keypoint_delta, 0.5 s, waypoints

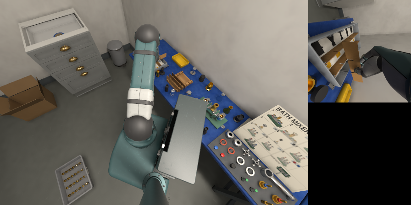R 34 741 833, 53 74 41, -56 -6 83, 0, tips 15 41 123, 21 55 125, 4 56 125. Base. Head -71 62. Camera 856, 0 88 47, 100 0 0

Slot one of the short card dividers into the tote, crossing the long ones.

R477533504498498508498498508t500508497i500496499m500498499 B500500500 E501500
